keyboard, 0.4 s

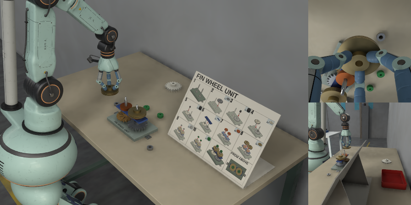R -194 892 1545, 0 100 -1, 78 1 63, 28, tips 0 -22 146, 18 11 146, -20 12 146. Base. Camera 1883, 0 54 84, 100 -1 0

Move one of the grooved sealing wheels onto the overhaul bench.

> a60 f62 w55 x15
